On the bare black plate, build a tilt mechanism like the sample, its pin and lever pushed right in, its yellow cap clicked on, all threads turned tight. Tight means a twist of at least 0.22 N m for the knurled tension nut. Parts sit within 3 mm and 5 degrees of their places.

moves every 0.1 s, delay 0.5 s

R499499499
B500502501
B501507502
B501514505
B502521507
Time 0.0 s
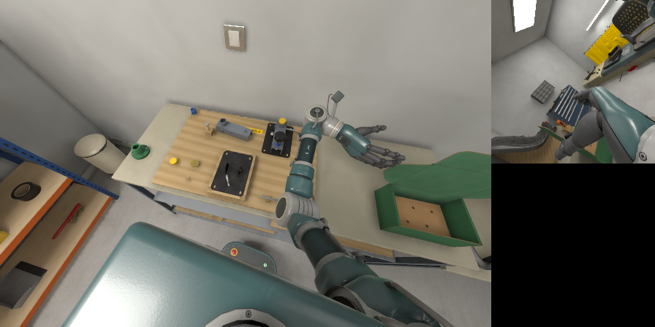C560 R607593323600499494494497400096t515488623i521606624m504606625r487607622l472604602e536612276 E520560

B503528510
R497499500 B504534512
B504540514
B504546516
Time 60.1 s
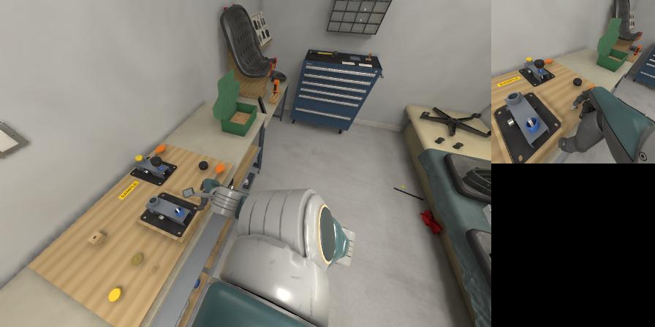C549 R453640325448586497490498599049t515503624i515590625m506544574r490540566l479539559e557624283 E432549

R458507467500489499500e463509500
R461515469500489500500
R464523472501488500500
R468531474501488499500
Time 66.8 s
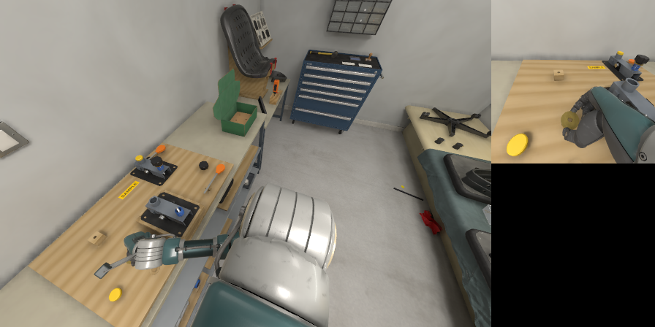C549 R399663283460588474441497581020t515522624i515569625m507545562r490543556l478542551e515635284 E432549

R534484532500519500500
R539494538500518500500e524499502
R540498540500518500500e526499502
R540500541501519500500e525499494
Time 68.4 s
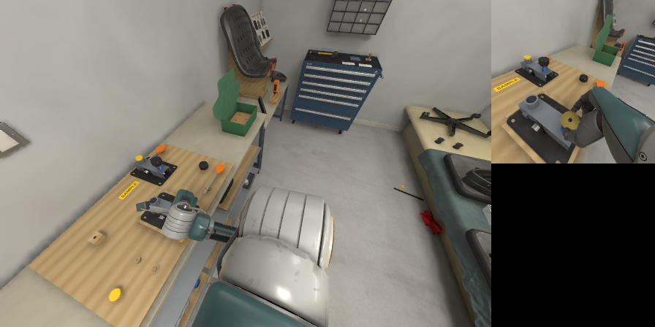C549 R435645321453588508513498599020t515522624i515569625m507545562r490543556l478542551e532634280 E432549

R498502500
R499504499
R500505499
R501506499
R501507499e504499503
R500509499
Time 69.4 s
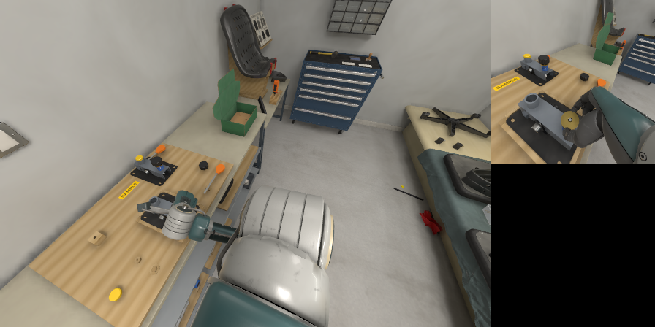C549 R434648322453588508513498599020t515522624i515569625m507545562r490543556l478542551e532634280 E432549

R501500498499500500500
hold
hold
R500499499
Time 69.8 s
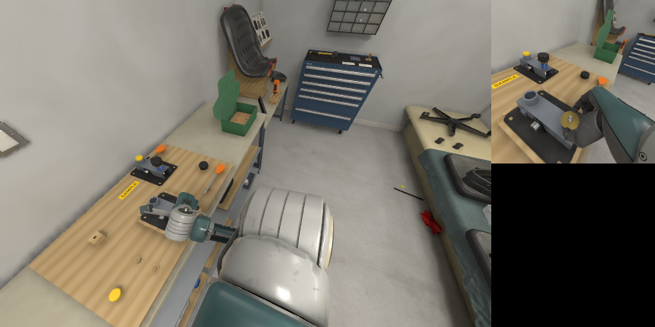C549 R434652322453588508513498599020t515522624i515569625m507545562r490543556l478542551e533634280 E432549

hold
hold
Rt500511498i502489498
R500498499t500504499i501496499
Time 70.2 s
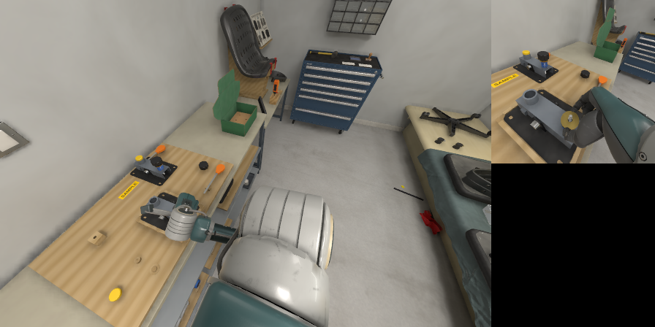C549 R434652322453588508513499599020t515522624i515569625m507545562r490543556l478542551e533634280 E432549

Rt500499500i500501500
Rt500499500
R501496500t500498500i499502500
R501490501t500498500i500502500
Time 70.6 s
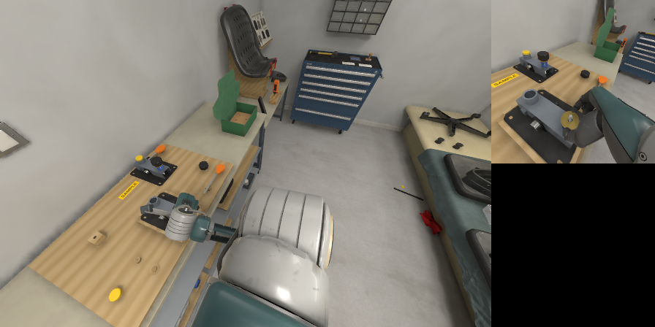C549 R434652322453588508513499599020t515522624i515569626m507545562r490543556l478542551e533634280 E432549

R502481506501499499500t500495500i500507500m500500502r500499501l500499501
R503474512500498498500t500490500i500511500m500499506r500497503l500500503
R503472524500494496500t500486500i500515500m500498507r500499506l500499504e494494530
R503474536500490494500t501484500i501516500m500499507r500499504l501497504e496489542
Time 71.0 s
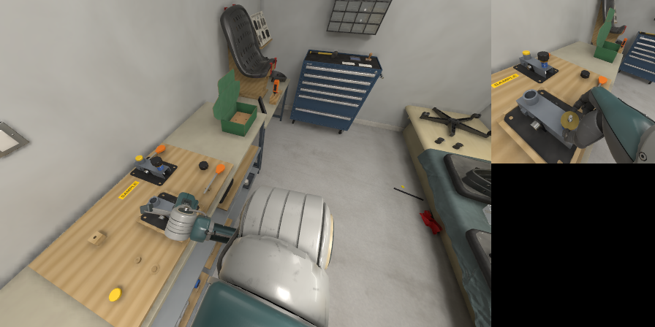C549 R434651322453588507513499599023t514520624i515571626m507545562r490543556l478542551e533634280 E432549

R504481547500488492500t501489500m500500506l501498504e500485547
R505489551501487492500t500495500r500500502l501499504e503482545
R505494553502487492500t500499500r500500502e506479543
R505496553502487492500r500500502
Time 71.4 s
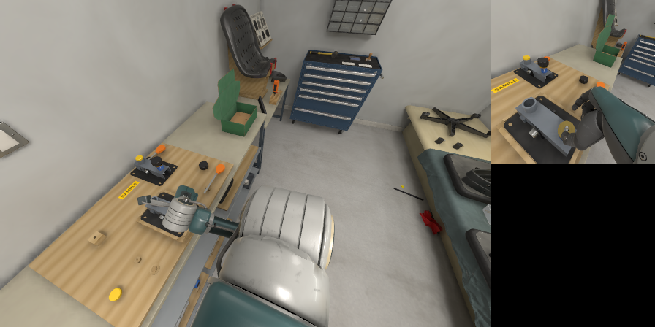C549 R435641328455589506509498600039t514510624i514583626m507543568r490540559l478541554e530633287 E432549

R504497553502486492500r500500502
R504498553502486492500r500500502
R505500553503487492500r500500502
R505502551504487493500
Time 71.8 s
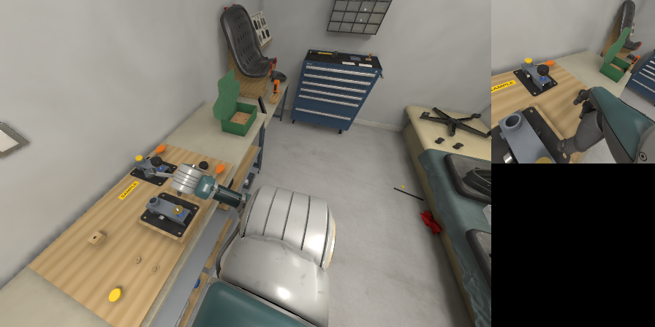C549 R437636349466594499490497599054t515499624i515594626m507543574r490540563l479539559e531626306 E432549

R505510546504487493500
R504519540504487493500
R503530533505487493500
R502539527505487493500
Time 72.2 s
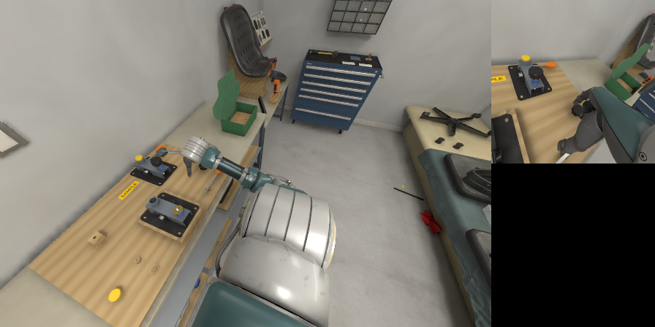C549 R439636372478597496470497595054t515499624i515594626m507543574r490540565l479539559e532616320 E432549

R502541520505488494500
R502537514504490495500
R501527508503493496500
R501516504502496498500
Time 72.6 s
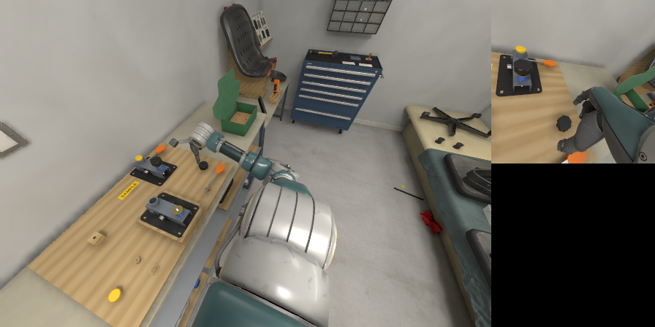C549 R441644390489599498451496587054t515499624i515594626m507543574r490540566l479539559e531608328 E432549

R501506501501498499500
R501502499
hold
hold
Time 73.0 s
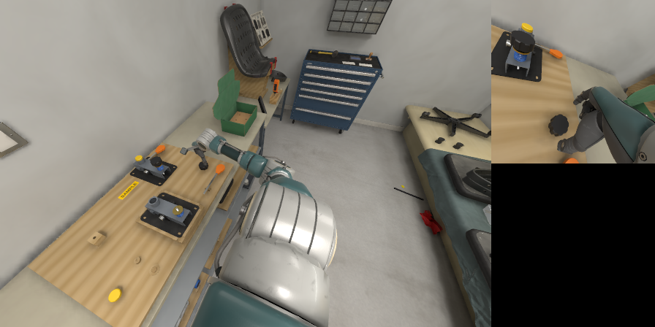C549 R442659398497600502439497579054t515499624i515594626m507543574r490540566l479539559e527608329 E432549

hold
R500503498t500505500i500496500
R500508498
R501514499t500505500i500496500
R501517499501499500500t500505500i500496500
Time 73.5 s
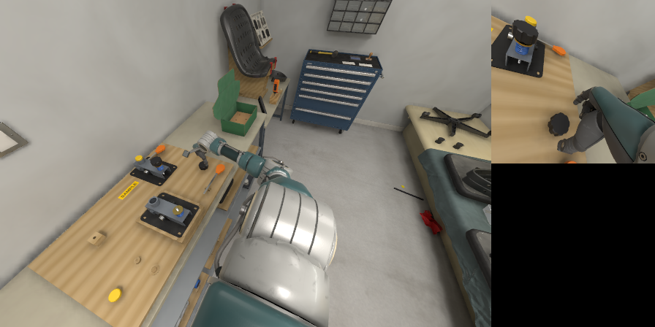C549 R442661399498600503437497578054t515499624i515594626m507543574r490540566l479539559e526608329 E432549

R501518499
R500517499t500504500i500496500
R500512499t500504500i500496500
R500508498t500504500i500496500
R501503498t500504500i499496500
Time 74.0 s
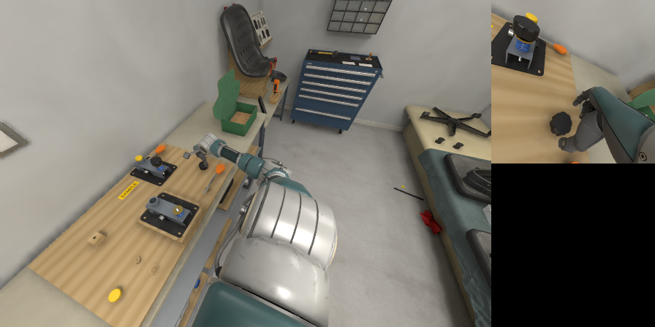C549 R442665399498600503437497578047t515505624i515589626m507543574r490540566l479539559e525610328 E432549

Rt500504500i499496500
Ri500496500
Rt500503500i500495500
Rt500504500i500495500
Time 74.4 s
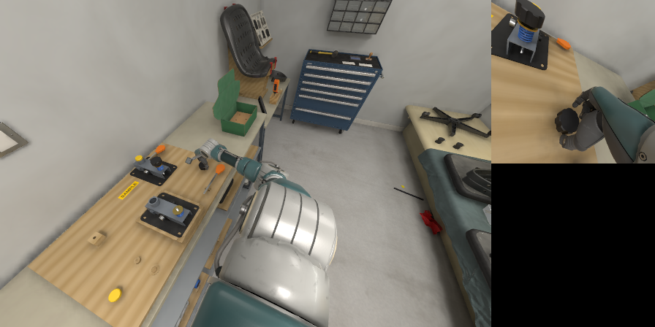C549 R442672399498600503437496577039t515510624i516584626m507543574r490540566l479539559e523611327 E432549

Rt500504500i500494500
Rt500502499i500496499
Rt501508499i501491498m500500498r500500498l500500499
Rt501514498i502487497m500500497r500500497l501500497
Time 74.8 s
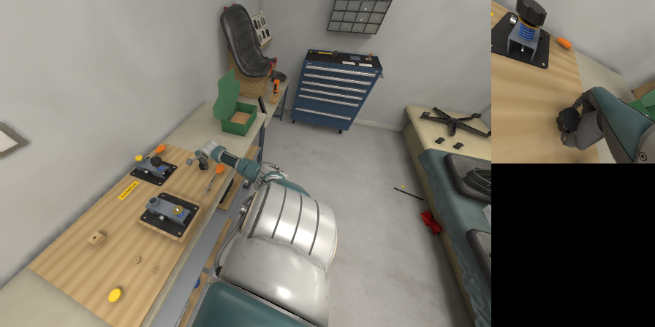C549 R442673399498600503437496577033t515514624i515579626m507543574r490540566l479539559e523611327 E432549

Rt501515498i502487498m500500497r500500497
Rt501516498i501486498m500500497r500500497l501501497
Rm500500497r500500497
Rm500500497r500500497l500500498
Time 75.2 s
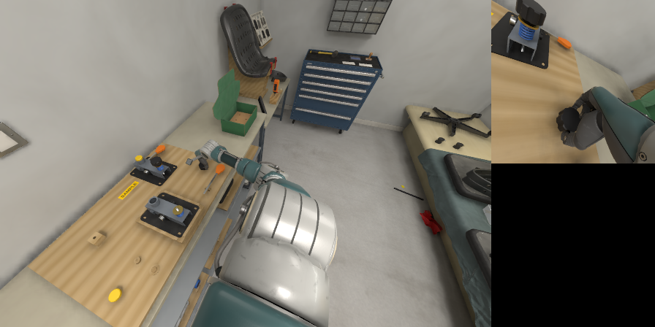C549 R442673399498600503437496577030t515514624i515575625m507543573r490540565l479539559e523611327 E432549

Rm500500497r500500497l500500498
hold
Rm500500497r500501498l500501498
R501496499
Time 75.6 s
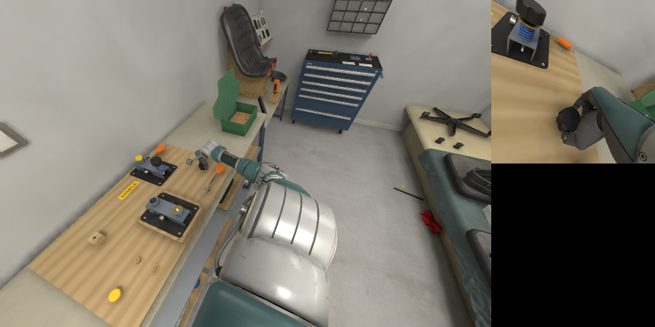C549 R442673399498600503437496577029t515516624i514575625m507544569r490540561l479540555e523611327 E432549

R501493499
R501488499m500501498r499501499l500501499
R500484498
R500481498
R500482498t500515498r500501499
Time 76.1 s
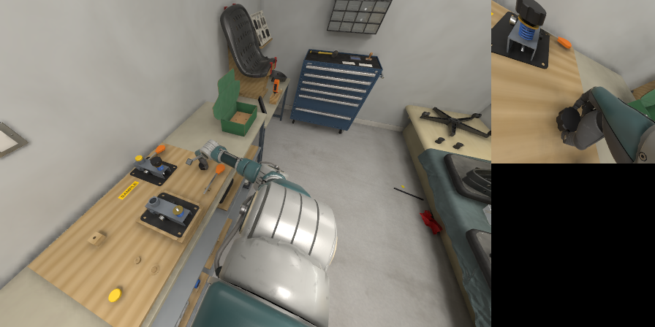C549 R442672399498600503437496577029t515516624i514575625m507544565r490541558l479540552e523611327 E432549

R501486499
R500490499
hold
hold
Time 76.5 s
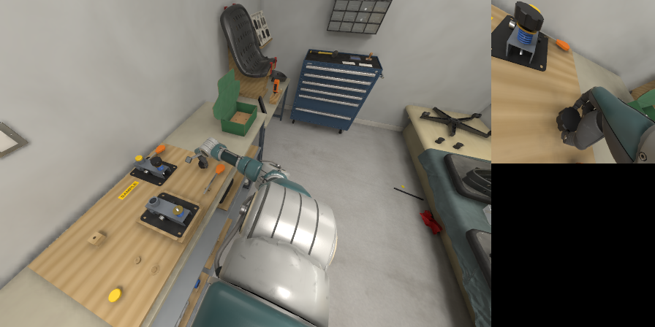C549 R442668399498600503437496577029t515516624i514575625m507545563r490541557l478541552e525610328 E432549

R501499498
hold
R501498498
R500492495500498500500
